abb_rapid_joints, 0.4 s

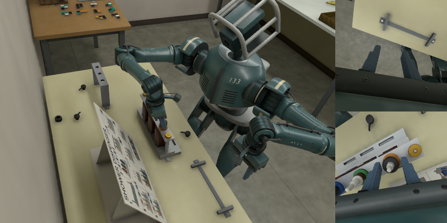R joints 93 36 -80 107 -69 94 -67, 376 -85 164, -22 18 -96, 63 78 0, 42. L joints 118 63 -96 109 109 -103 31, 400 291 231, 0 -1 -100, -30 -95 0, 44. Torso joints 293. Base. Camera 1009 406 995, -58 -43 -69, -67 74 9
T_ROB_R: MoveAbsJ [93.1,36.2,-79.9,107.3,-68.6,94.3,-67.0], vmax, fine, tool0;
T_ROB_R: g_MoveTo 41.6;
T_ROB_L: MoveAbsJ [118.1,62.7,-95.9,109.3,108.9,-103.4,30.9], vmax, fine, tool0;
T_ROB_L: g_MoveTo 43.6;
Set_torso [293.4];
Set_base [0.0,0.0,0.0];

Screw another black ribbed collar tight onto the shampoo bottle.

T_ROB_R: MoveAbsJ [98.6,32.7,-83.9,113.3,-77.2,96.0,-66.6], vmax, fine, tool0;
T_ROB_L: MoveAbsJ [118.2,62.6,-95.9,109.2,108.9,-103.4,30.9], vmax, fine, tool0;
Set_base [0.1,0.0,0.0];
